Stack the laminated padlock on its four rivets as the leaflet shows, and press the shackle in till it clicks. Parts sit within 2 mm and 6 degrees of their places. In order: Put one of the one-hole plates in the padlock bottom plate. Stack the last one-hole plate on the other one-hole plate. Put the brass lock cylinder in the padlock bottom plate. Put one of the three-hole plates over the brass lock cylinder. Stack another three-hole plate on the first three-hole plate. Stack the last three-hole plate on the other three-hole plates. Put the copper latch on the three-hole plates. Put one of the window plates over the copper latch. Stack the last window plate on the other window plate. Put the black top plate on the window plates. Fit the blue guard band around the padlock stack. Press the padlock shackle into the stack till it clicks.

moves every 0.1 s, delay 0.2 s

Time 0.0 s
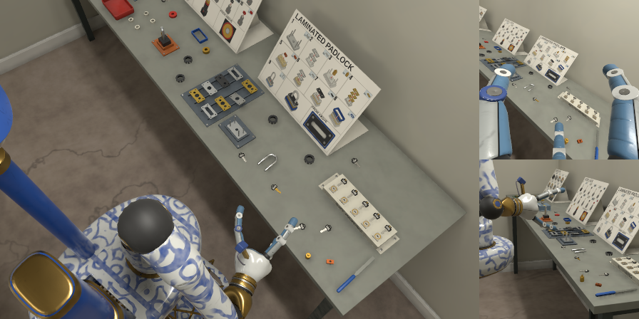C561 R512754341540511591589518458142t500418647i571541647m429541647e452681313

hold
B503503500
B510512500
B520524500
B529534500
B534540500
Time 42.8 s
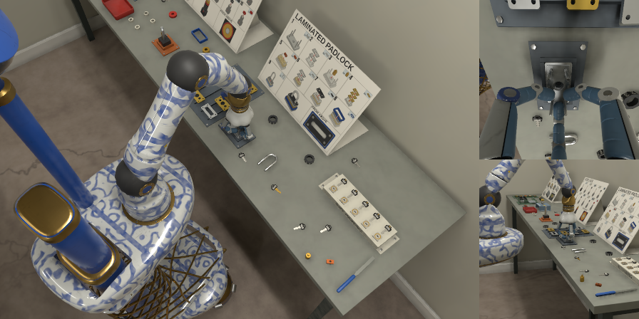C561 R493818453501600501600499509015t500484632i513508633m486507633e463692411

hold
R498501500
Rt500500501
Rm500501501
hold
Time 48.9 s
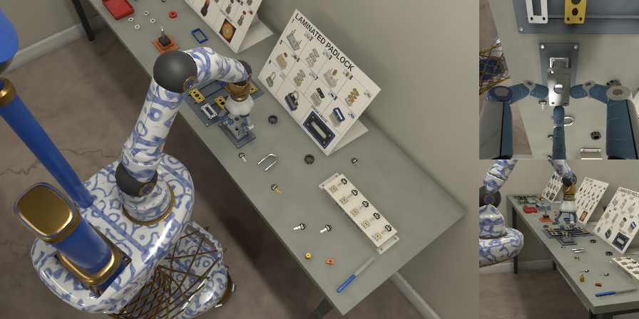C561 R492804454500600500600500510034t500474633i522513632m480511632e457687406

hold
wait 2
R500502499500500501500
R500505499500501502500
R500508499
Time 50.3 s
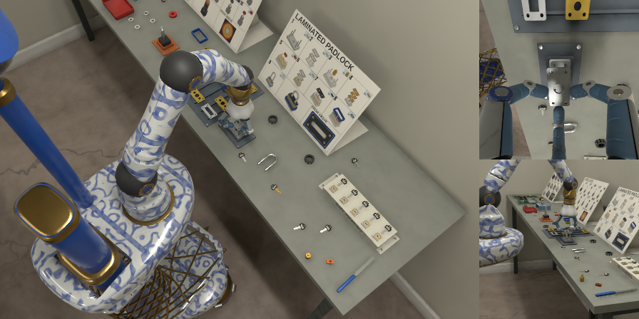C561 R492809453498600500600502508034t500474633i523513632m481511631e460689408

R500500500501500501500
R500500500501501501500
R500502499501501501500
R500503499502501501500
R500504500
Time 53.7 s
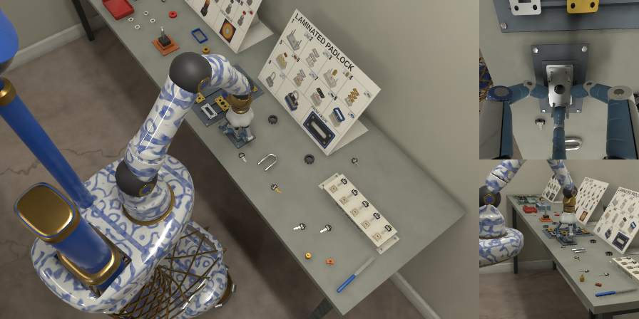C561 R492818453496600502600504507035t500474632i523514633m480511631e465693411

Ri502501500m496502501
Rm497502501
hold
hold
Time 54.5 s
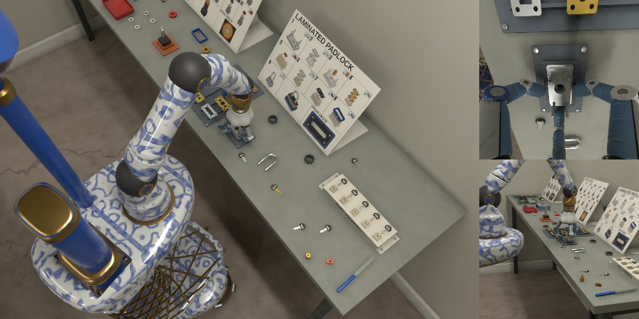C561 R492817453496600502600504507044t500470632i526515633m475514632e464692410

R505476493500502498500t500506501i495497500m504498501e490488485
R510485484500505496500t500509500m504498500
R518491472501508493500t500505500i496497500m505497500
R525495461502511491500t500503500i496497500m504498500
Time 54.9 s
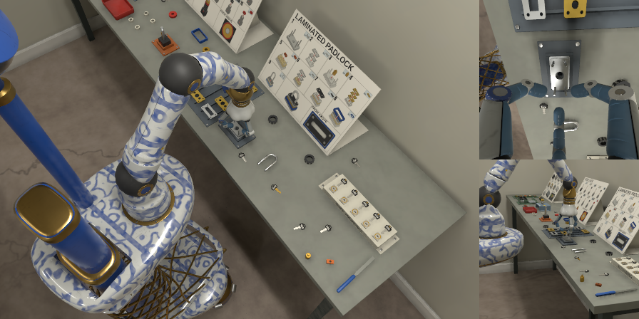C561 R494806450500600503600500503035t500475633i523513633m478513633e459687404

R528496455503513490500t500498500i499500500m501499500
R529496452504513489500t500501499i496498498m503498498
R529496451504513490500t500501500i498499500m501499500
R528496450504514492500t500501499i498499499m502499499
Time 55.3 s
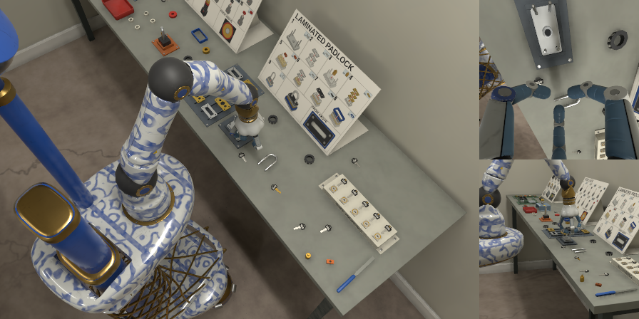C561 R505804434513599506598488487030t500477633i520511633m481511633e456683398

R527497449504514494500t500502499i497498499m504498499
R526498449503514496500t500501500i499500500m501500500
R524499449503513497500t500501501i501501501m499501501
R523500449503513499500
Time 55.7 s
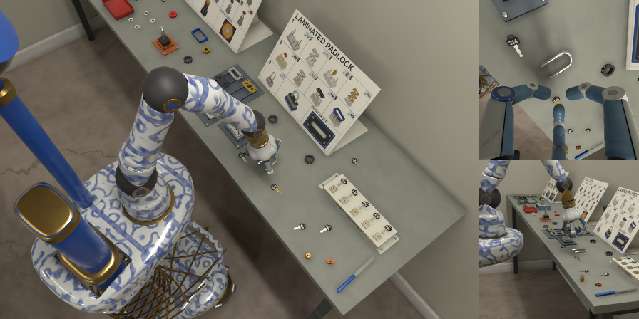C561 R517803413524597509592480467024t500479632i517510631m484509632e454681389

R522501447503514501500
R520501447502514503500
R519501447502514505500
R518503446501513507500
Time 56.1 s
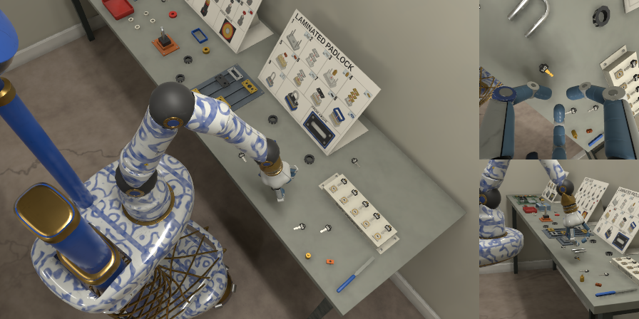C561 R528803390526596508583482448026t500479633i518511632m482510633e458682380

R517504445500513508500
R516504444499514509500e522515482
R514505445498514511500e525519482
R513507446498513511500
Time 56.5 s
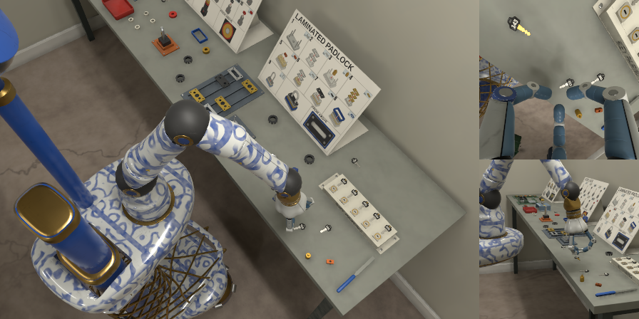C561 R535804367517598506573491432026t500479633i518511633m482510633e466686371

R511512456498511509500
R508517467497508507500
R504515482498505504500
R502509494
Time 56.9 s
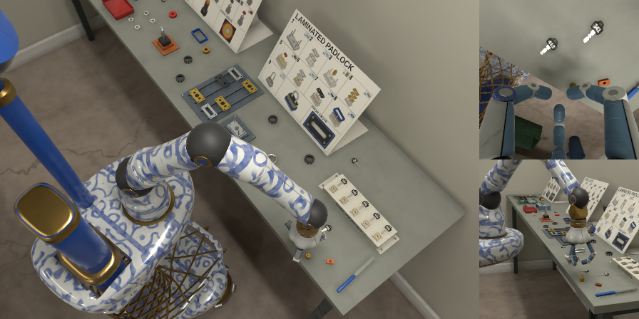C561 R540808345502600502560500420026t500479633i518511633m482510633e477695364

R500504499
hold
hold
hold
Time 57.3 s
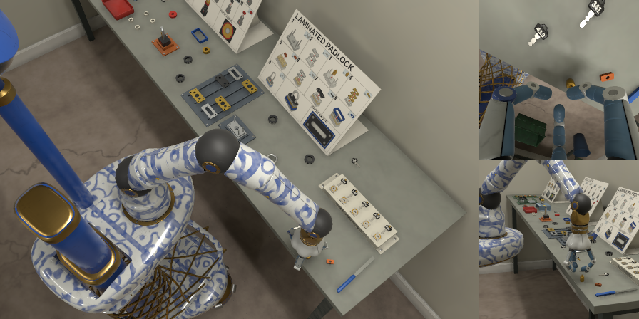C561 R541812342500600501558501418026t500479633i518511633m482510633e482699362

hold
R506500499
R511500498499500500500
R512503498
R511507498
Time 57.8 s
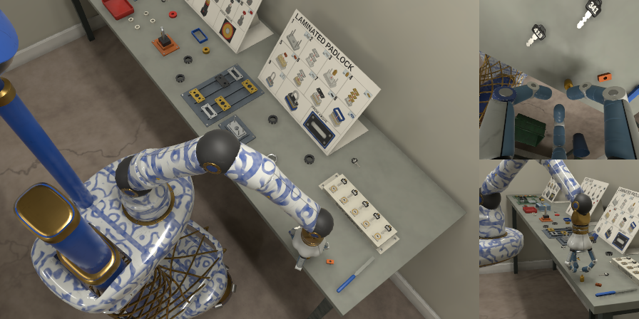C561 R543812342500600500558500418026t500479633i518511633m482510633e483701362

R507512499
R502515500
R500510500
R500505500
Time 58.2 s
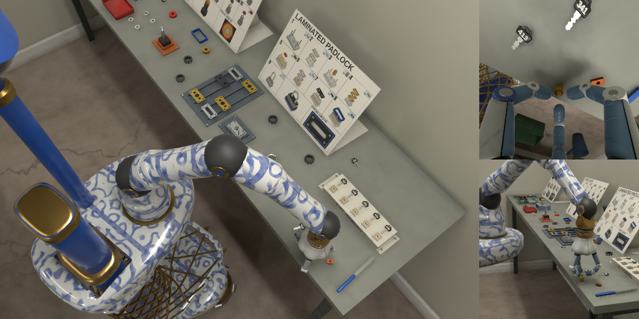C561 R547816341500600500558500418026t500479633i518511633m482510633e486704362

R500502500
hold
hold
Rt500503500i498498500m502498500
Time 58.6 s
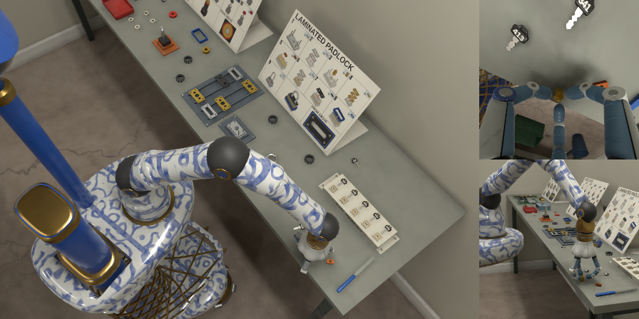C561 R547818341500600500558500418026t500479633i518511633m482510633e487705362

Rt500505500i496497500m504497500
Rt500505500m504497500
Rt500504500i496498500m505498500
Rt500504500i496498500m505498500
Rt500504500i496498500m505498500
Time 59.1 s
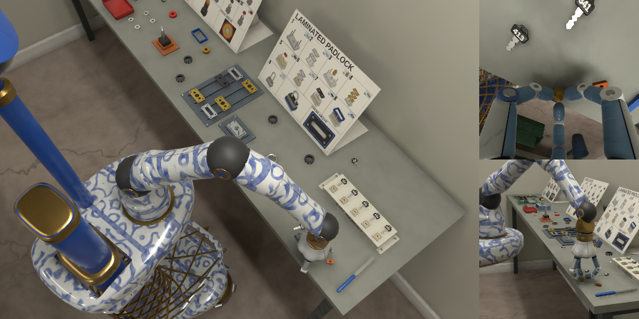C561 R547818341500600500558500418018t500484633i515508633m485508633e487705362

Rt500504500i496498500m505497500
Rt500500499i499499499m501499499
Rt500502498i496498497m504497496
hold
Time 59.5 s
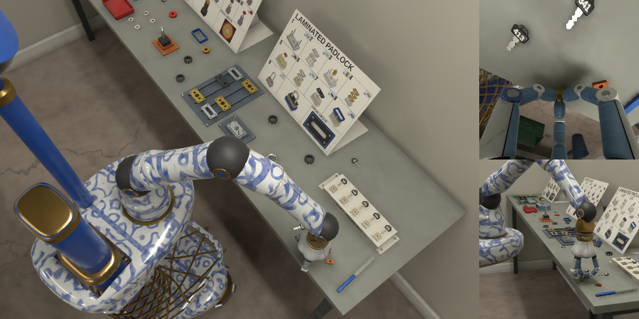C561 R547818341500600500558500418010t500487633i512507633m489507634e487705362

hold
hold
R500495500
R499488502500499499500
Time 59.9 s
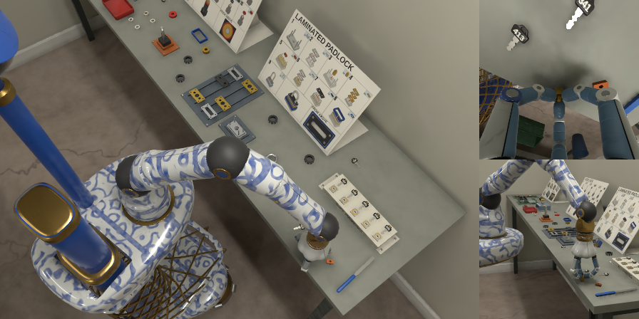C561 R547818341500600500558500418010t500487633i512506633m489506633e487705362

R497476511500497497500
R494467522501495495500
R490466536501492493500
R486472547502489491500
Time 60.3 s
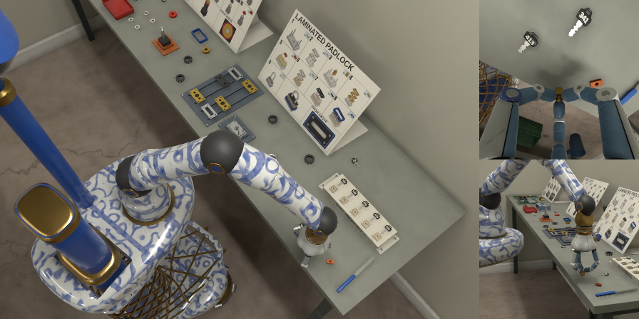C561 R546811345503600500560498420010t500487633i512506633m489506633e484701363

R484482554501487490500
R483491555501487490500
R482496555500486491500
R481497554500487492500
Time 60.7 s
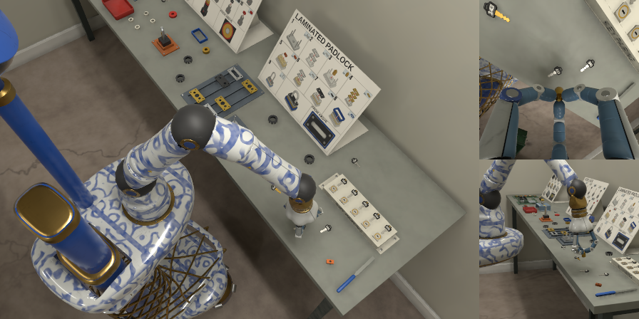C561 R539801368519598503573488433010t500487633i512507633m489506633e467686372

R480497553499487494500
R479497553498487495500
R478498553498487497500
R477499552497487498500
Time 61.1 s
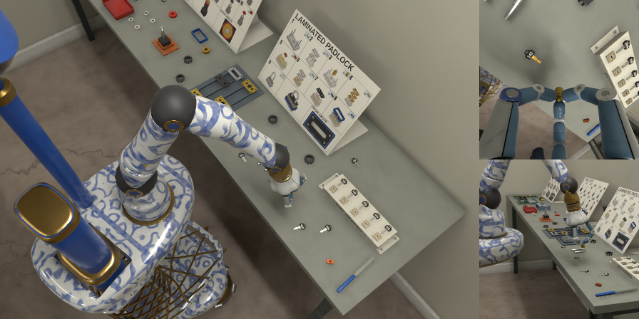C561 R531800388527596506582480447010t500487633i512507633m489506633e459682378

R476500550496487500500
R474501550496487502500
R474501549496487503500
R473502549496487505500e499502515
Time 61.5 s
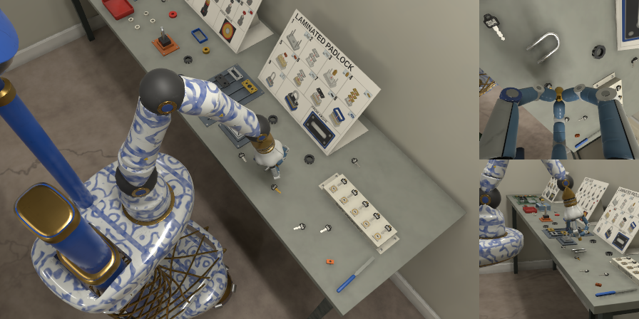C561 R521799411528596506590475465010t500486633i512507633m489506633e453680387

R471503549496487507500e503504514
R471503548496487508500e505505516
R470503548496487509500t500503498i497497498m503498498
R469504547496487510500
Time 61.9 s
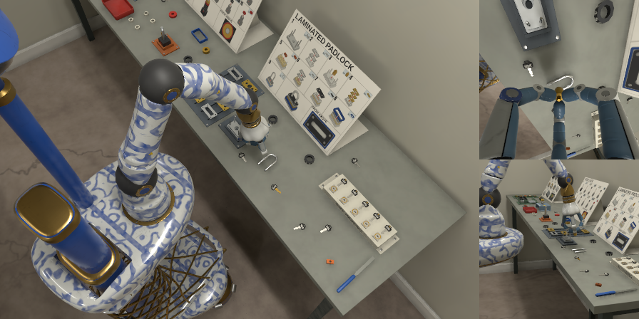C561 R508801432520598504597481485010t500486633i512507633m489506633e451681394

R471504543497488510500
R475503537498489510500
R483502525499493507500
R491502513500496504500
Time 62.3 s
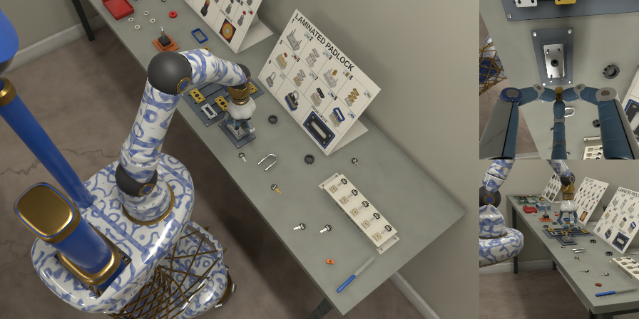C561 R494802451506600500600494504010t500487633i512506633m490506633e455684403

R497503505
R500505501
R500504500
R500502499
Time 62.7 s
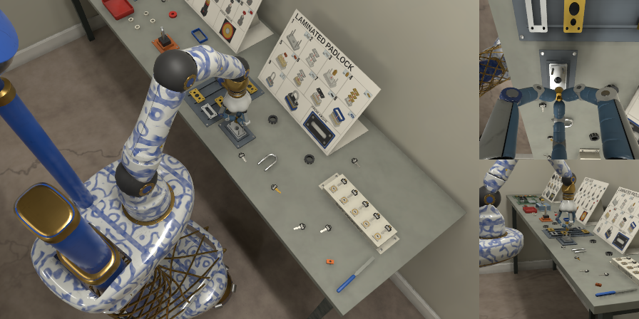C561 R491803457500600500600500510010t500487633i512506633m490506633e457687407

hold
R500500500
hold
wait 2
R500502499501500500500
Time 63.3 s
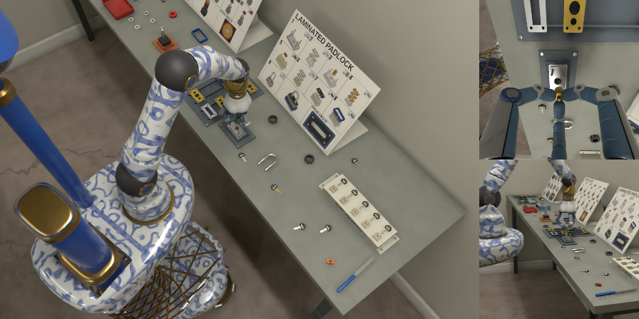C561 R491804457500600500600500510010t500487633i512506633m490506633e458687407

R499505499502500501500
R498509498503500501500
R499513498503501501500i497498497m502497498
R499515499
R500515500
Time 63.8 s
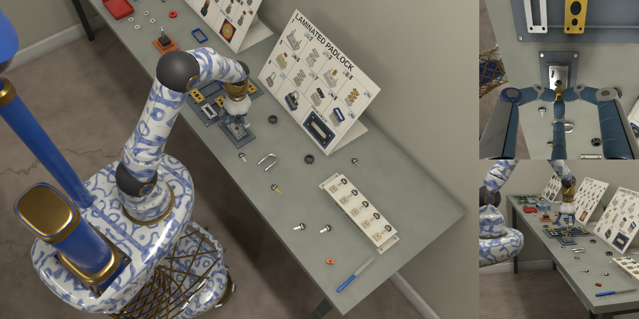C561 R490808456499600503600500509010t500487633i512506633m490506633e459688407

R500511500
R500507500
R499506499
R499506500
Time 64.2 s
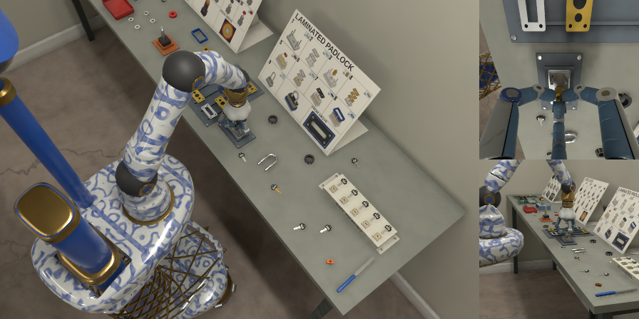C561 R490813456499600504600501509010t500486633i512506632m489506633e461690409

R499503500
hold
hold
hold
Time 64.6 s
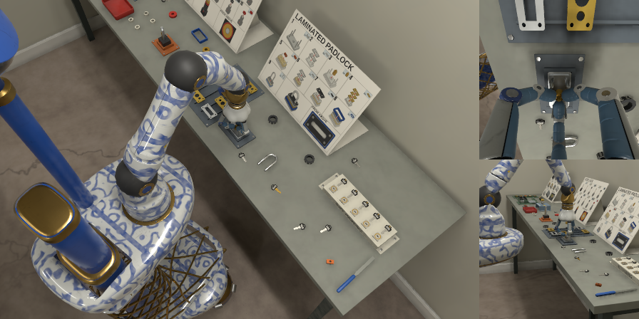C561 R490815456499600504600501509010t500487633i512506632m489506633e462691410

hold
Rt500502499i499499499m501499499
Rt500499500i499500500m501500500
Ri501500500m499500500
Rt500498500i502501500m498501500
R500501500t500497500i503501500m497501500
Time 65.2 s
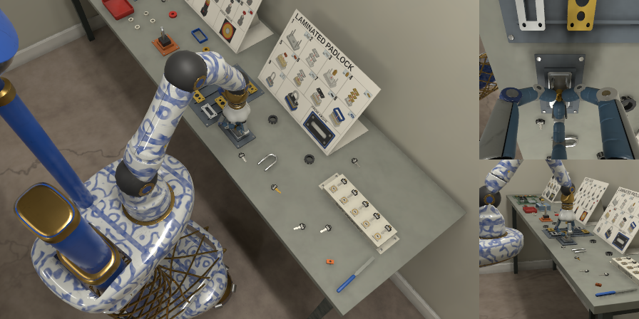C561 R490815456499600504600501509011t500486632i512507632m489506632e462691410

Rt500497500i503502500m497501500
Ri501501500m497501500
hold
Rm498501501
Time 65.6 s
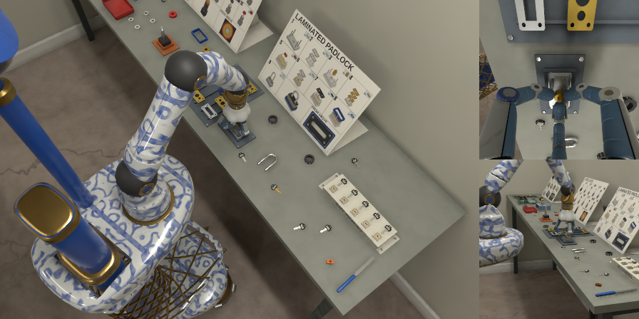C561 R490815456499600504600501509017t500483633i515508632m487508632e462691410

Rm498500501
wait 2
R500495500
R499489500
R499481501
R499477503t500497500i502501500m497501500
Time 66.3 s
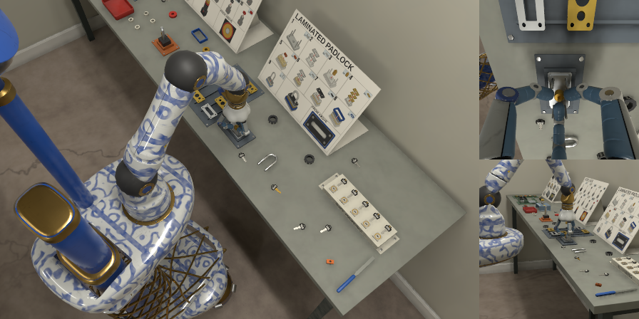C561 R490814456499600504600501509019t500483633i515508632m485509633e462691410

R495483514t500492500i507504500m493504499
R489493526499500500500t500487500i512507500m489507499
R483500539498500500500m491506500
R480503546498500499500e499514528
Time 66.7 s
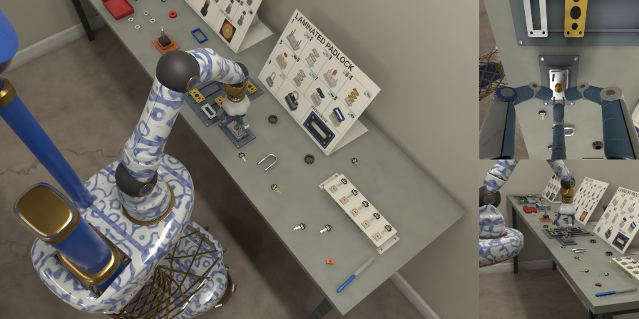C561 R489806459499600504600500509025t500479633i517510632m482510633e458688408

R481510544498500499500
R485516536499500499500
R491516521
R496512509
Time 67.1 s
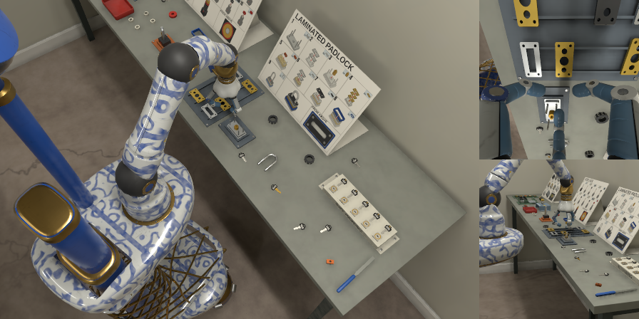C561 R480809478500600500600500509046t500469633i527515632m473515633e457696422

R499507502500499500500
hold
hold
hold
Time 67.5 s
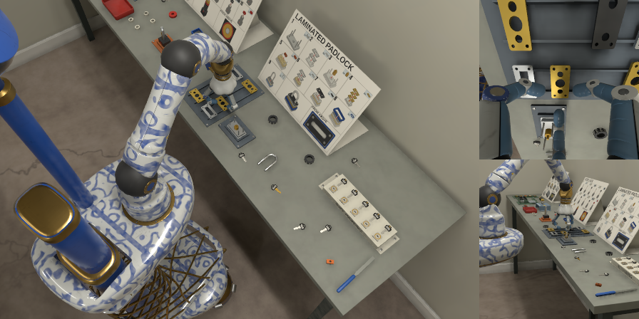C561 R478813482500600500600500509046t500469633i527515632m473515633e458698425

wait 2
R501503499
R502506499
R502511500
R501514500
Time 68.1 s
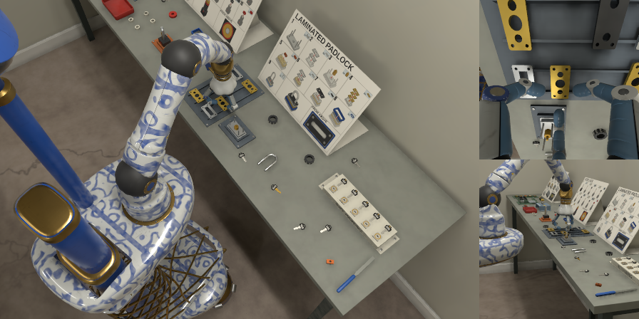C561 R478814482500600500600500510046t500469633i527515632m473515633e458699426

R500510500
R500505499
R500502499501501500500
R500500500
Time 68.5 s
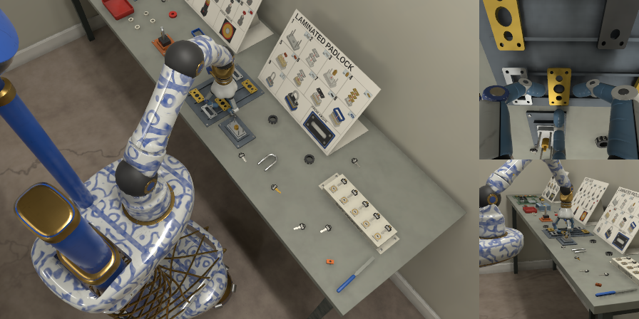C561 R479819482500600500600500510046t500469633i527515632m473515633e459701427

hold
Rt500501500i498499500m502499500
R500500500t500507500i493496500m504498500
Rt500510500i492495500m504498500
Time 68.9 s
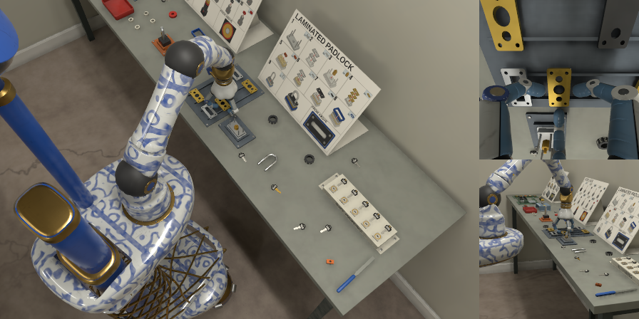C561 R479819482500600501600500509046t500469633i527515632m473515633e459701427

Rt500506500i496498500m504498500
Rt500499500i501500500m504497500
Rt500498499i501499499m504497500
Rt500500499i498498499m501499499
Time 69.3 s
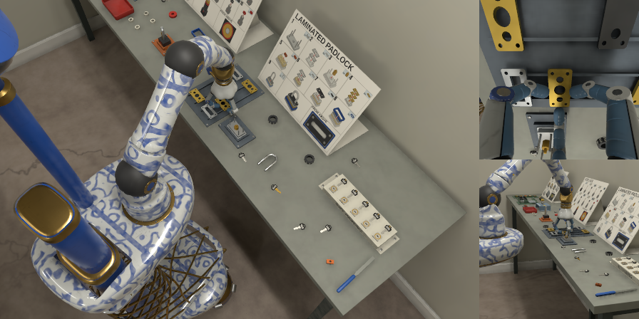C561 R479819482500600501600500509036t500475634i522514633m477513633e459701427

Rt500503498i495497498m502499498
Rt500503499i496498499m501500499
hold
Ri497497499
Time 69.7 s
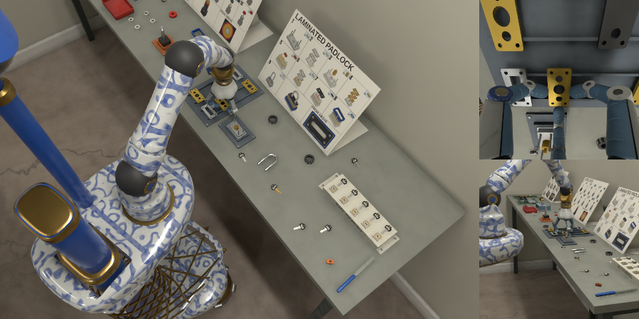C561 R479819482500600501600500509034t500474633i522513633m480511632e459701427

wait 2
R500495500
R501489498
R505478490
R510469480
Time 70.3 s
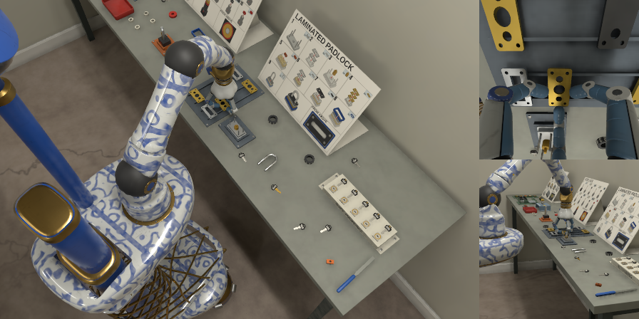C561 R479818482500600501600500509034t500474633i522513633m480511632e459700427

R516472466i497496498
R520481456i496495497m501499499
R522490453t500503498
R520496456
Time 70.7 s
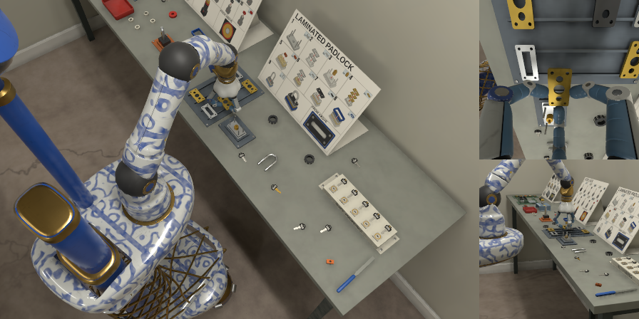C561 R483808474500600501600500509033t500474633i522513633m480511632e458693418

R514500468
R508501482
R504502493
R501504498
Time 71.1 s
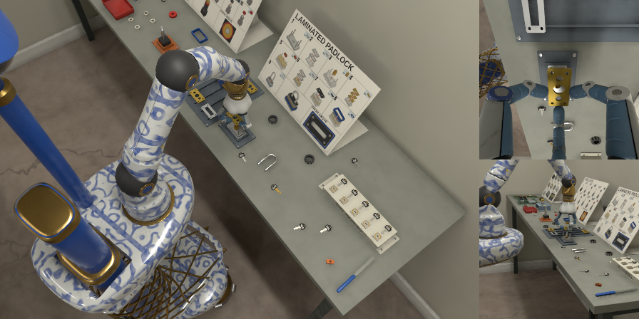C561 R491806456500600501600500509033t500474633i522513633m480511631e458688407

R500504499
R500502500
R500501500
hold
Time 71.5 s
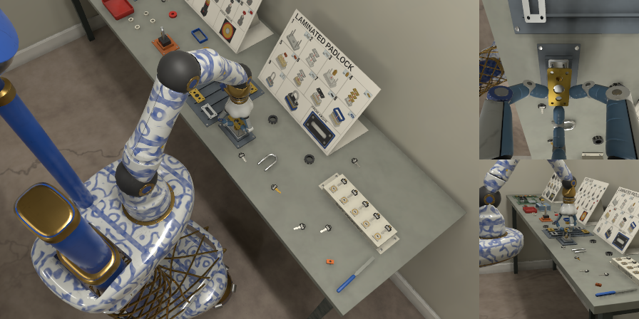C561 R492807454500600500600500509033t500474633i522513633m480511631e459688407

hold
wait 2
R500500499500499500500
hold
R500504499499499499500
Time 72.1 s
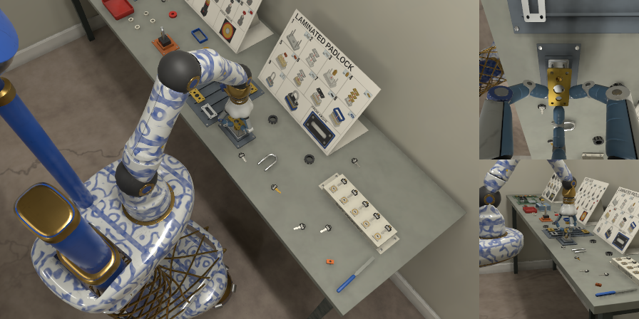C561 R492807454500600500600500509033t500474633i522513633m480511631e459688407

R500507499499499499500
R500508499500499499500
R500507499
R500505500i496495497m501500500
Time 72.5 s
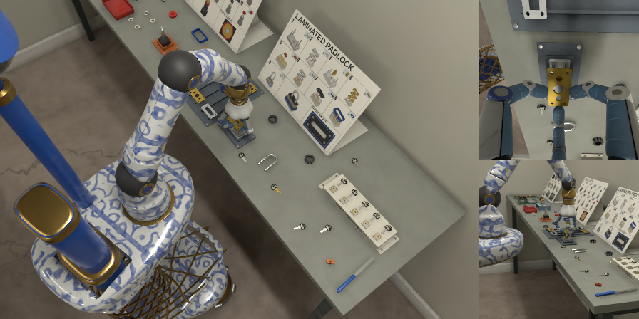C561 R492809453501600499599499510033t500474633i522513633m480511631e459689408

hold
R500500500
hold
R500500500
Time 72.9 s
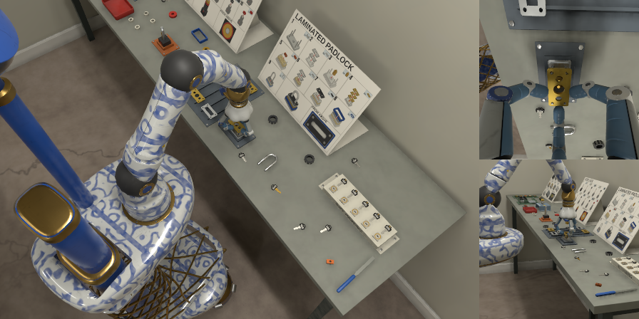C561 R492812453502600500599498511033t500474633i522513633m481511631e460689409

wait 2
R499503500
R499506500
R499510500
R499513500
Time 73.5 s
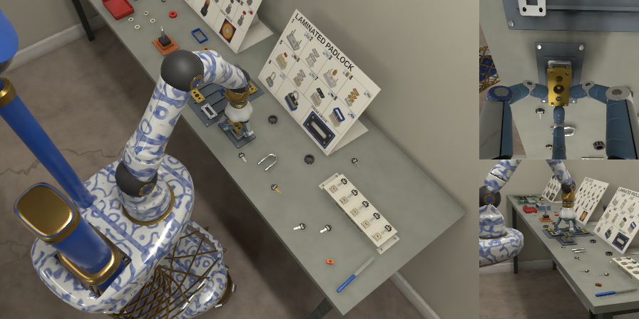C561 R492813453502600500599498511033t500474633i522513633m481511631e460690409

R499510500
R499505500
hold
hold
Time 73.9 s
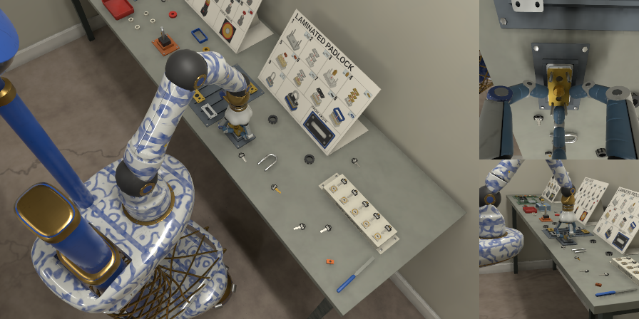C561 R492817453502600500599498511033t500474633i522513633m481511631e462692412

hold
Rt500502499i498497499
Rt500499500i499500500m501500500
Ri501500500m499501500
Rt500498500i502501500m498501500
Rt500497500i503501500m497501500
Rt500497500i503502500m497501500
Rt500497500i503501500m497502500
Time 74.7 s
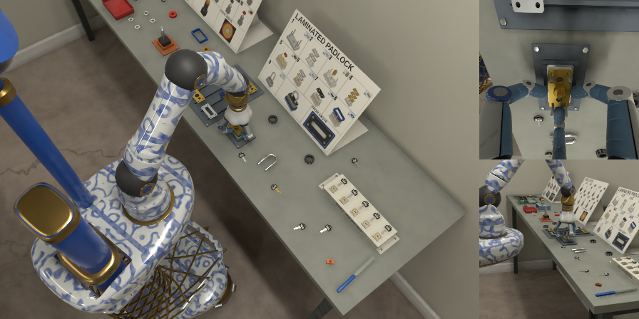C561 R492817453502600500599498511036t500472633i523514633m479512631e462692412

Rt500499500m497502501
hold
Rm498501501
hold
